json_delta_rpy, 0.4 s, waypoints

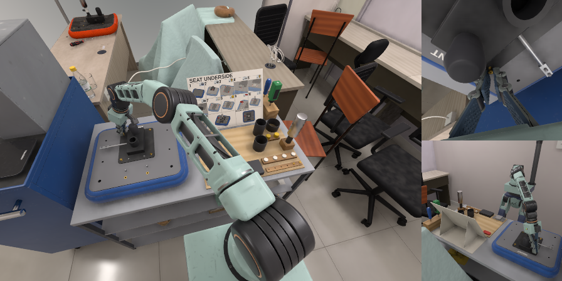R 681 422 99, 17 34 -93, -87 49 2, 9. Base. Camera -6 118 773, 61 -14 -78, -23 -97 0

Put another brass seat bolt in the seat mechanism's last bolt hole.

{"arm": {"position": {"x": 0.1, "y": 0.0, "z": -5.4}, "rotation": {"roll": 0.0, "pitch": -0.1, "yaw": 0.0}, "grip": 0.00}, "base": {"forward": 0.0, "left": -0.2, "turn_left": 0.0}}
